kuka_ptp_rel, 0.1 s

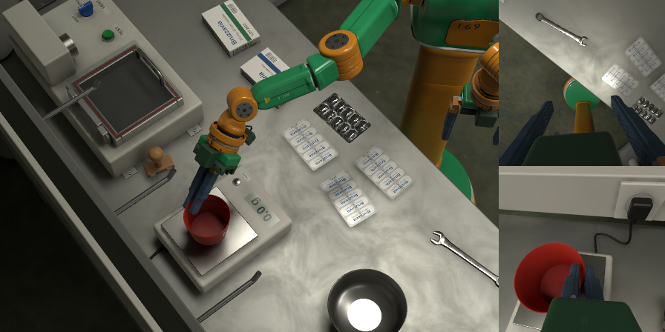R joints 98 19 108 47 103 45 142, 520 -528 126, 61 -37 -70, -62 -77 -14, 7. L joints 128 -15 -111 33 135 -106 47, 381 -26 256, 0 0 -100, 0 -100 0, 80. Torso joints 837. Camera 1179 -299 1570, -46 -8 -88, -13 99 -2

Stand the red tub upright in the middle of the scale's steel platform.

R: PTP_REL {A1 -0.52, A2 0.08, A3 0.43, A4 -0.06, A5 0.45, A6 -0.43, A7 -0.42}
R: GRIP(5.1)
L: PTP_REL {A1 0.01, A2 0.06, A3 0.00, A4 0.09, A5 0.00, A6 0.03, A7 0.01}
